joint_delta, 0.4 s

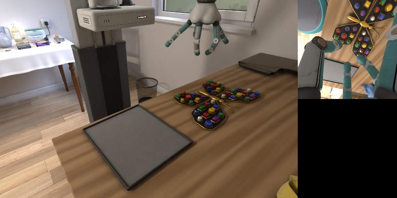R joints -17 25 114 0 41 47, 522 140 205, 0 0 -100, 86 -50 0, 44, tips 0 -30 147, 113 -37 129, 18 24 146, -18 24 147, -112 -37 129. Torso joints 744. Camera 931 -385 385, -70 50 -52, 59 81 -2

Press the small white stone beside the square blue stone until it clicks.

done
